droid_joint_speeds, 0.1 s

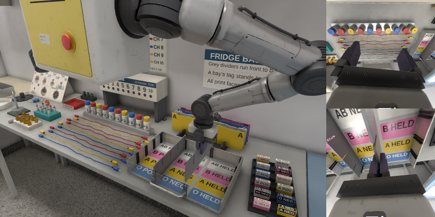R joints 62 50 -122 125 39 -62 -92, 265 -228 134, 0 0 -100, 9 -100 0, 4. L joints 10 56 -14 122 61 -102 32, 393 369 310, 6 -6 -100, -6 -100 5, 94. Torso joints 607. Base. Camera -354 -528 609, 72 56 -41, 61 -79 -1

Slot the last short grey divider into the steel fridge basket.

[-0.05, -0.04, 0.00, -0.08, -0.03, 0.05, 0.00, 1.00, 0.00, 0.00, 0.00, 0.00, 0.00, 0.00, 0.00, 0.00, 0.000, 0.000, 0.000, 0.00]
